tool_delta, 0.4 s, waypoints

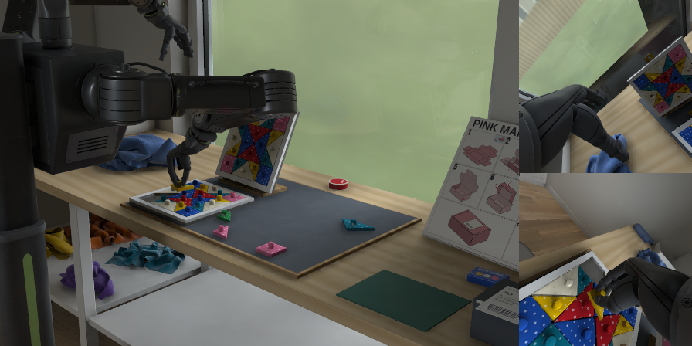R -205 550 1714, 0 100 0, -84 0 54, 5, tips 13 29 104, 21 46 106, 5 47 105, -9 35 48, -18 34 44. L -228 260 1938, 0 100 0, -71 0 -71, 81, tips 13 10 103, 18 -89 104, 3 -90 105, -11 -90 102, -24 -88 86. Base. Camera 624, 0 29 96, 100 0 0

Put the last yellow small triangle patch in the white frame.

R504560507499499472495t501508498i499496498m500495498r500500500l500500500 L499500500500500500500 B500500500
